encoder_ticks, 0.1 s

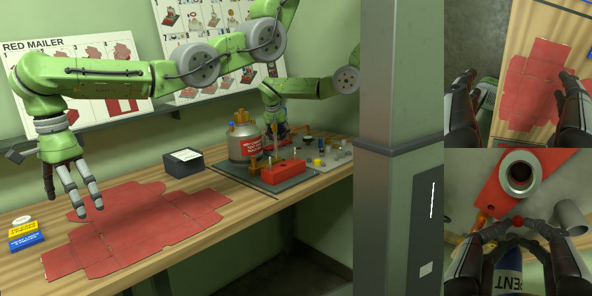R joints -29 19 3 70 125 101 123, 555 -46 28, 31 -29 -91, 57 82 -7, 14, tips 18 -15 147, 18 15 147, -18 8 144, -18 -7 144. L joints 91 32 35 34 136 125 -112, 73 763 179, 0 0 -100, 92 40 0, 126, tips 18 74 147, 18 -74 147, -18 -74 147, -18 74 147. Torso joints 808. Base. Camera -633 701 458, 88 -35 -31, -41 -91 -12
1716,2259,2082,2847,3468,3202,3445,14,18,-15,147,18,15,147,-18,8,144,-18,-7,144,3081,2409,2451,2430,3594,3476,778,126,18,74,147,18,-74,147,-18,-74,147,-18,74,147,808,0,0,2048

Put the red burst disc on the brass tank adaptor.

1703,2244,2102,2875,3444,3250,3420,0,18,-9,144,18,5,143,-18,7,144,-18,-7,144,3082,2409,2450,2430,3594,3475,778,126,18,74,147,18,-74,147,-18,-74,147,-18,74,147,808,0,0,2048
